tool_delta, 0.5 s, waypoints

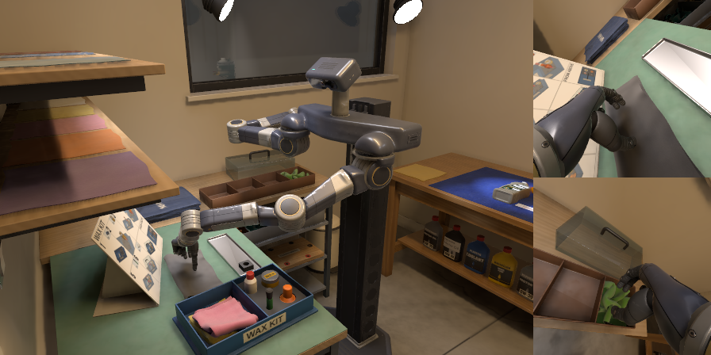R 82 571 1892, 0 100 0, -27 0 96, 36, tips 15 21 124, 24 72 125, 6 72 125, -10 40 66, -21 39 59. L -285 730 1128, -2 100 2, 47 3 -88, 66, tips 15 -6 124, 24 -87 126, 6 -87 125, -10 -40 66, -21 -39 60. Base. Camera 1576, -1 35 94, 100 3 0

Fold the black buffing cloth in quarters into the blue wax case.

R500500500500500500499t500500500i500500500m500500500r500500500l500500500 L500500528500500500499t500499500i500500500m500500500r500500500l500500500 B500500500
